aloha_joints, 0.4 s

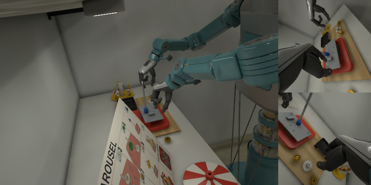R joints 42 44 -38 99 44 -67 19, 544 -259 920, 0 0 -100, 96 29 0, 18, tips 15 23 124, 16 69 125, 7 43 74. L joints 87 20 -106 93 42 -42 36, 527 -9 918, 26 10 -96, -54 84 -6, 16, tips 15 -25 124, 16 -68 125, 6 -43 75. Torso joints 346. Base. Camera 624 678 1338, -3 -90 -44, -99 9 -13
[1.519, 0.346, -1.850, 1.630, 0.741, -0.733, 0.630, 0.16, 0.015, -0.025, 0.124, 0.016, -0.068, 0.125, 0.006, -0.043, 0.075, 0.727, 0.775, -0.671, 1.734, 0.771, -1.161, 0.326, 0.19, 0.015, 0.023, 0.124, 0.016, 0.069, 0.125, 0.007, 0.043, 0.074, 0.346, 0.000, 0.000, 0.000]

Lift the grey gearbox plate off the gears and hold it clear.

[1.628, 0.248, -1.991, 1.501, 1.005, -0.498, 0.259, 0.14, 0.015, -0.027, 0.124, 0.015, -0.067, 0.125, 0.006, -0.044, 0.075, 0.727, 0.775, -0.671, 1.734, 0.772, -1.162, 0.326, 0.19, 0.015, 0.023, 0.125, 0.015, 0.070, 0.125, 0.006, 0.044, 0.074, 0.346, 0.000, 0.000, 0.000]
